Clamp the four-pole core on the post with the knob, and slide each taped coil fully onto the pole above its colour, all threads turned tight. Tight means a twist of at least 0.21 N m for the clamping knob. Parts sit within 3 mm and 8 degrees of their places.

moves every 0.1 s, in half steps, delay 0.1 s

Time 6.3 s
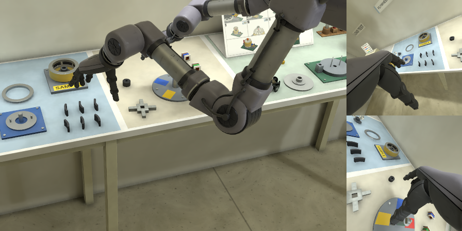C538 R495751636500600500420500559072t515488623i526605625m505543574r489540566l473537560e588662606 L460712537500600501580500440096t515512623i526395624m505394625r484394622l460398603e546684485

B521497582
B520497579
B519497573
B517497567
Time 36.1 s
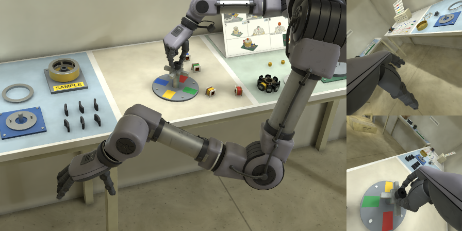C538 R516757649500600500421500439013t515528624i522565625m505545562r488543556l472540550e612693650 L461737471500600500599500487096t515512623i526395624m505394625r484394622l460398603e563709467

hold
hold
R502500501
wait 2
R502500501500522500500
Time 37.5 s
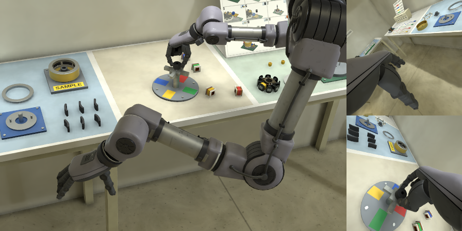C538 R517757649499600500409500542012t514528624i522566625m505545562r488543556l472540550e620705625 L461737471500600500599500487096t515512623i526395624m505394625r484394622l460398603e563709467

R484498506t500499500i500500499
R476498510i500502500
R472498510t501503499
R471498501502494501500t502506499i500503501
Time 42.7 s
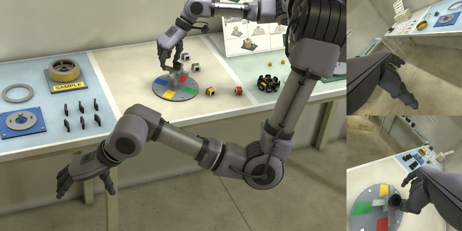C538 R511757647500600501420500440028t507517624i523576625m505543574r489540566l473538560e607697646 L460737471500600500599500487096t515512623i526395624m505394625r484394622l460398603e563709467

Rt508496501
Rt506501500
Rt505504500
Rt504506500
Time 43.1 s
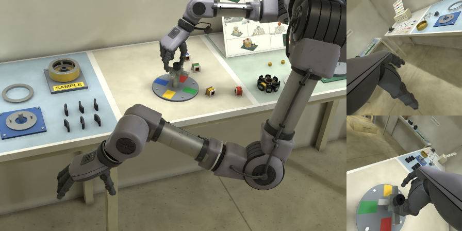C538 R513757645500600500421500438037t515508624i523576625m505543574r489540566l473538560e609696646 L461737471500600500599500487096t515512623i526395624m505394625r484394622l460398603e563709467

Rt503507500
Rt502509500
Rt501510500
Rt501511500
Rt501511499
Rt501512499
Rt501513499
Rt501513499
R497500488t501514499
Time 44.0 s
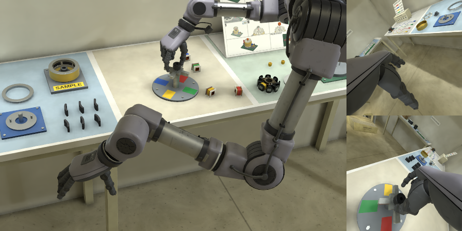C538 R514758646500600500421500439033t515512625i523576625m505543574r489540566l473538560e609696646 L461737471500600500599500487096t515512623i526395624m505394625r484394622l460398603e563709467

R499498478t501515499
R493498471
R483500469t503517498
R470498474t502519498
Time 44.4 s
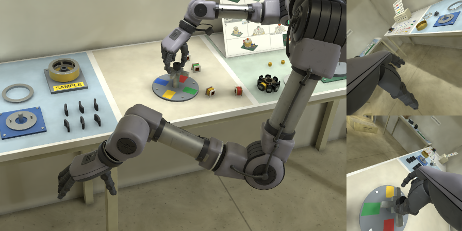C538 R514758642501600500421501439035t516510625i523576625m505543574r489540566l473538560e610697645 L461737471500600500599500487096t515512623i526395624m505394625r484394622l460398603e563709467

R464498483499500502500t499520497
R465496500t495515498
R476498510t497499500
R485500515t498490502
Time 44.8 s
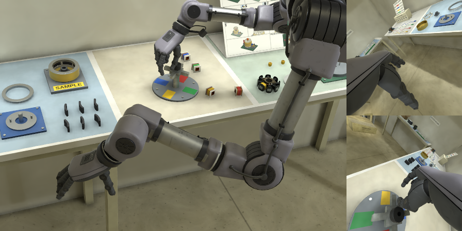C538 R508757640500600500421500439015t516530623i523576625m505543574r489540566l473538560e605701640 L461737470500600500599500487096t515512623i526395624m505394625r484394622l460398603e563709467

R491502520t499488502
R502500525t500491501
R513500525t500492500
R525502519t500491500
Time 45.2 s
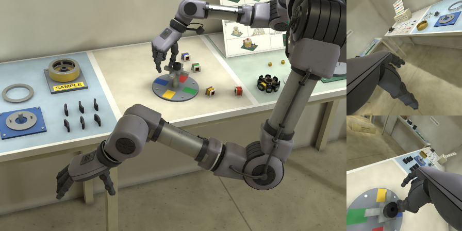C538 R506757644500600500421500439022t515524624i523576625m505543574r489540566l473538560e602700642 L460737470500600500599500487096t515512623i526395624m505394625r484394622l460398603e563709467

R532504511t500488501
R534506501t502486501
R533508490t505487501
R524506480t508492501
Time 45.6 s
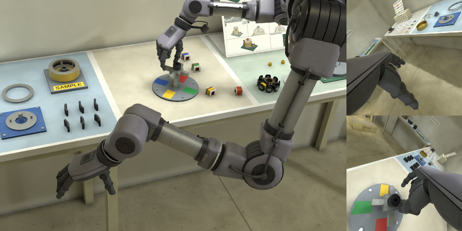C538 R511757647500600500421500438032t510513624i523576625m505543574r489540566l473538560e606697646 L460737471500600500599500487096t515512623i526395624m505394625r484394622l460398603e563709467

R513502475t508499501
R498500473t504504501
R489500476t502507500
R478500480t500509500
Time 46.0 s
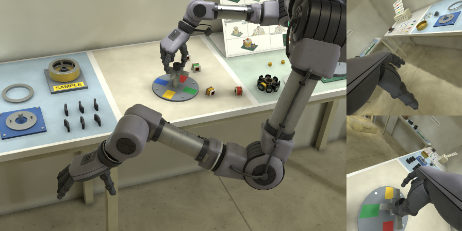C538 R513758642500600500421500439040t518505625i523576625m505543574r489540566l473538560e609698644 L461737471500600500599500487096t515512623i526395624m505394625r484394622l460398603e563709467

R471500486t499513500
R468498498t497515500
R470498509t496516499
R477498523t491510499
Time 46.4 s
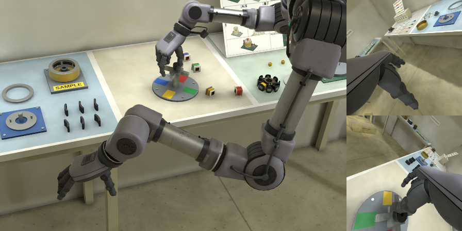C538 R509758639500600499421500439028t523517625i523576625m505543574r489540566l473538560e605701639 L461737470500600500599500487096t515512623i526395624m505394625r484394622l460398603e563709467

R490500528
R504500528t493499500
R512500523t496496500
R520502519t497493501
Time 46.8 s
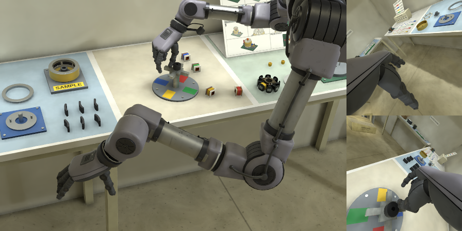C538 R507757644500600500421500439020t513525623i523576625m505543574r489540566l473538560e602700642 L461737470500600500599500487096t515512623i526395624m505394625r484394622l460398603e563709467

R528502512t500491501
R532504502t502489501
R530504491t505489501
R521504481t507492501
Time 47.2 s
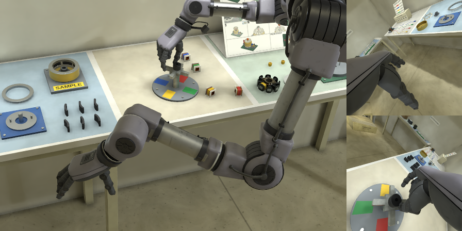C538 R511757646500600500421500438027t508518624i523576625m505543574r489540566l473538560e606697646 L460737471500600500599500487096t515512623i526395624m505394625r484394622l460398603e563709467

R511502474t508496501
R499502471t508501501
R488502471t507506500
R480500476t505511500
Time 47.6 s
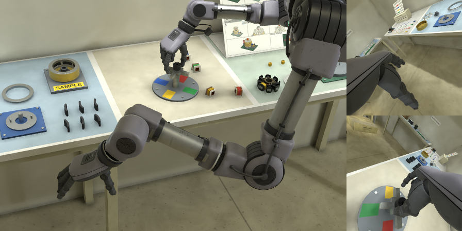C538 R513758642500600500421500439041t516504624i523576625m505543574r489540566l473538560e609698644 L461737471500600500599500487096t515512623i526395624m505394625r484394622l460398603e563709467

R472498484t501514500
R467498495t498517500
R466498508t494516499
R474496521t491512499
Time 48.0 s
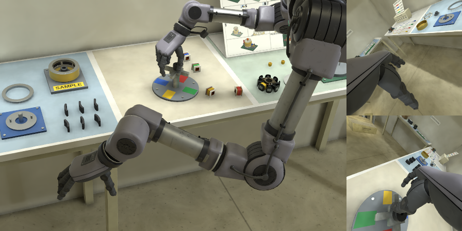C538 R509758639501600499421500439030t524516625i523576625m505543574r489540566l473538560e605701639 L461737470500600500599500487096t515512623i526395624m505394625r484394622l460398603e563709467

R484498532
R497500533t495499500
R506502531t498496500
R517500527t499494501
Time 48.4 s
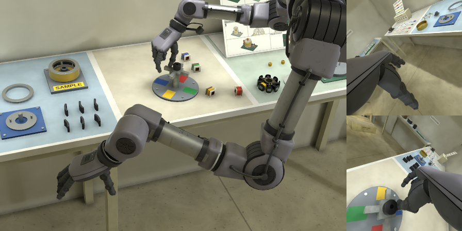C538 R506758645500600500421500439022t514523624i523576625m505543574r489540566l473538560e601700642 L461737471500600500599500487096t515512623i526395624m505394625r484394622l460398603e563709467

R528500521t501494501
R535500510
R538500503t501502500
R534500497t500507500i499496500
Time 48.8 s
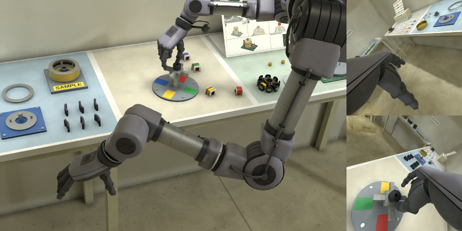C538 R512758649500600500421500439028t515517625i523576625m505543574r489540566l473538560e606696647 L461737471500600500599500487096t515512623i526395624m505394625r484394622l460398603e563709467

R524502495t500510500i499493500
R510502496t500511500i499490500
R503502497t500510500i499489500
Rt500502499i499495500
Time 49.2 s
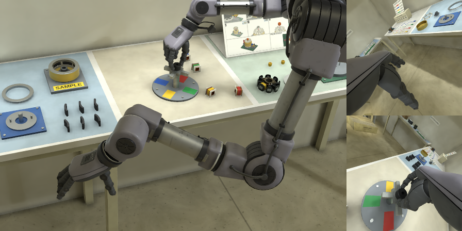C538 R517758648500600500421500439014t515527625i522568625m505543574r489540566l473538560e612693650 L461737471500600500599500487096t515512623i526395624m505394625r484394622l460398603e563709467

Rt502516494i499487495m500500499r500500498l500500499
Rt504530487i498474488m500500497r500500497l500500497
Rt503527490i498478491r500500497
Rt503517495i499486495m500500497r500500497l500500498
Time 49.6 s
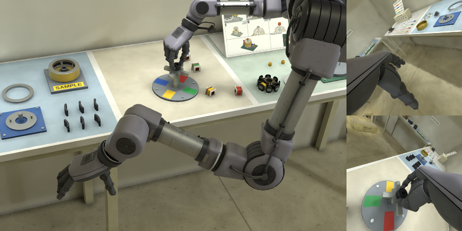C538 R517759648500600500421500439011t513529624i522566625m505543572r489540564l473538558e612693650 L461737471500600500599500487096t515512623i526395624m505394625r484394622l460398603e563709467

Rt505516495m500500497r500500497l500500498
R498498499500506500500t505517495m500500497r500500497l500500498
R498498499500518500500m500500497r500500497l500500498
R500500500500534500500m500500497r500501497l500501498
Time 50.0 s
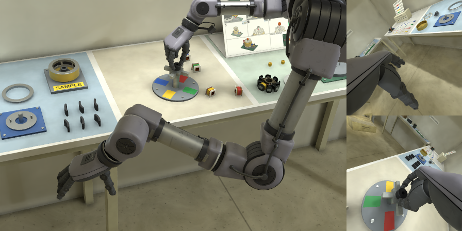C538 R517758648500600500419500441012t514528624i522566625m505543568r489540560l473538555e612693649 L461737471500600500599500487096t515512623i526395624m505394625r484394622l460398603e563709467

R500500500500548500500t504521493i498482494m500500497l500501498
R500498500500556500500t505525491i498478492m500500497r500501498l500501498
R500498500500556500500t506529489i498474489r500501498l500501498
R500498500502558501500t507533486i498471486m500501498
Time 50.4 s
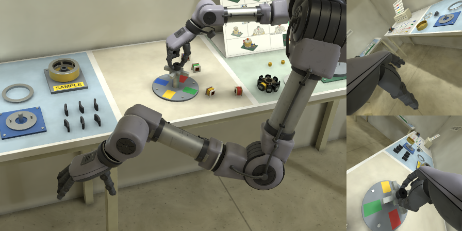C538 R517759648501600499404500472011t513529624i522566625m505544564r488542557l473539552e617695645 L461737471500600500599500487096t515512623i526395624m505394625r484394622l460398603e563709467

R498498499502558501500t507536484i497467484r500501499l500501499
R498498499502556501500t507532487i498471487m500501499l500501499
R499498502502556501500t509536484i498468484
R499498502502558501500t510538482i497467483
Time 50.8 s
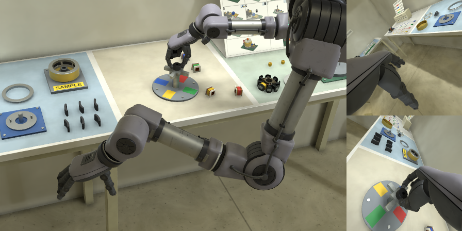C538 R517759648500600500401500514011t511529624i522565624m505545563r488543556l472540551e621701633 L461737470500600500599500487096t515512623i526395624m505394625r484394622l460398603e563709467

R499498502500558500500
R499498502500558500500t509534485i497470486
R499498502502558501500t510537482i497466483
R499498502503558499500
